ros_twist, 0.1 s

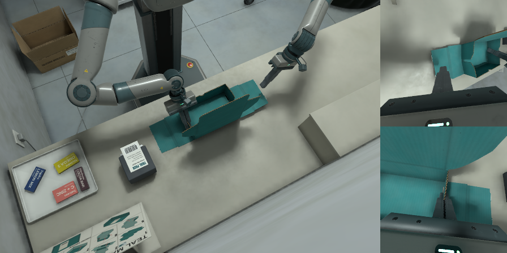R 565 -139 871, 50 7 -86, 2 -100 -6, 2. L 541 247 946, 8 -45 -89, 1 -89 46, 0. Base. Camera 971 -382 2084, -31 19 -93, 42 91 5

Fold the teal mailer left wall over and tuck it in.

right_twist: {linear: {x: 0.002, y: -0.006, z: 0.003}, angular: {x: 0.15, y: 0.01, z: 0.00}}
right_gripper: {position: 0.001}
left_twist: {linear: {x: 0.003, y: 0.054, z: -0.141}, angular: {x: -0.58, y: 0.06, z: -0.07}}
left_gripper: {position: 0.000}
cmd_vel: {linear: {x: 0.000, y: 0.000}, angular: {z: 0.00}}
